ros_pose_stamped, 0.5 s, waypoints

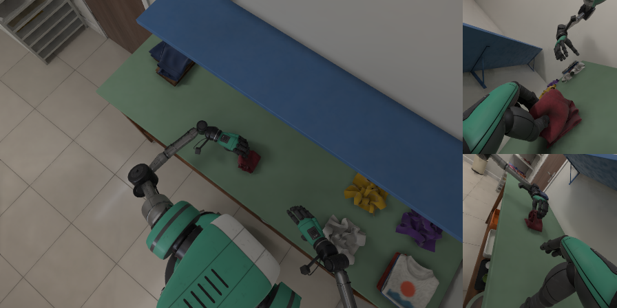R 368 -145 109, 10 24 -97, 40 88 26, 96, tips 15 -12 123, 21 106 124, 4 107 125, -13 107 121, -28 104 102. L 485 208 48, 18 -70 -69, -7 69 -72, 6, tips 20 -41 122, 21 -64 127, 4 -60 127, -13 -53 123, -28 -52 109. Base. Camera 195 48 1219, 21 17 -96, 61 -79 0
right_pose: {position: {x: 0.3681, y: -0.1450, z: 0.1087}, orientation: {x: 0.208, y: 0.969, z: 0.128, w: 0.024}}
right_gripper: {position: 0.0960}
right_thumb: {thumb_x: 0.0152, thumb_y: -0.0121, thumb_z: 0.1229}
right_index: {index_x: 0.0209, index_y: 0.1058, index_z: 0.1242}
right_middle: {middle_x: 0.0045, middle_y: 0.1071, middle_z: 0.1251}
right_ring: {ring_x: -0.0126, ring_y: 0.1070, ring_z: 0.1214}
right_little: {little_x: -0.0282, little_y: 0.1043, little_z: 0.1023}
left_pose: {position: {x: 0.4852, y: 0.2077, z: 0.0480}, orientation: {x: -0.069, y: 0.916, z: -0.389, w: 0.071}}
left_gripper: {position: 0.0057}
left_thumb: {thumb_x: 0.0204, thumb_y: -0.0409, thumb_z: 0.1221}
left_index: {index_x: 0.0208, index_y: -0.0636, index_z: 0.1273}
left_middle: {middle_x: 0.0040, middle_y: -0.0595, middle_z: 0.1266}
left_ring: {ring_x: -0.0126, ring_y: -0.0534, ring_z: 0.1228}
left_little: {little_x: -0.0279, little_y: -0.0523, little_z: 0.1092}
base: {forward: 0.0000, left: 0.0000, turn_left: 0.000}

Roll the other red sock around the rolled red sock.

right_pose: {position: {x: 0.3683, y: -0.1450, z: 0.1089}, orientation: {x: 0.208, y: 0.969, z: 0.128, w: 0.024}}
right_thumb: {thumb_x: 0.0151, thumb_y: -0.0121, thumb_z: 0.1229}
right_index: {index_x: 0.0209, index_y: 0.1058, index_z: 0.1243}
right_middle: {middle_x: 0.0044, middle_y: 0.1069, middle_z: 0.1251}
right_ring: {ring_x: -0.0128, ring_y: 0.1079, ring_z: 0.1220}
right_little: {little_x: -0.0282, little_y: 0.1043, little_z: 0.1024}
left_pose: {position: {x: 0.4879, y: 0.2035, z: 0.0490}, orientation: {x: 0.003, y: 0.918, z: -0.391, w: 0.069}}
left_gripper: {position: 0.0000}
left_thumb: {thumb_x: 0.0207, thumb_y: -0.0742, thumb_z: 0.1032}
left_index: {index_x: 0.0196, index_y: -0.0331, index_z: 0.1146}
left_middle: {middle_x: 0.0046, middle_y: -0.0452, middle_z: 0.1196}
left_ring: {ring_x: -0.0127, ring_y: -0.0514, ring_z: 0.1218}
left_little: {little_x: -0.0278, little_y: -0.0523, little_z: 0.1092}
base: {forward: 0.0001, left: -0.0001, turn_left: 0.000}
